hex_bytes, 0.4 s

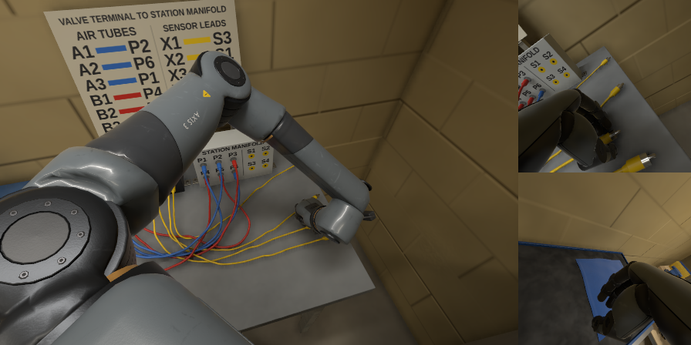R 541 334 -94, -1 100 0, 83 1 -55, 23, tips 17 27 123, 25 66 124, 6 66 125, -13 40 67. L 154 634 370, 9 100 3, 37 -1 -93, 22, tips 17 -27 123, 25 -67 125, 6 -65 124, -13 -41 67. Base. Head 35 48. Camera 650, 0 74 67, 100 0 0

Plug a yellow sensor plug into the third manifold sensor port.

800800800800800800C468008008008008008008008008008008008007F8804824800800800D967FF7CE800806837800800834800800800800800800800800800
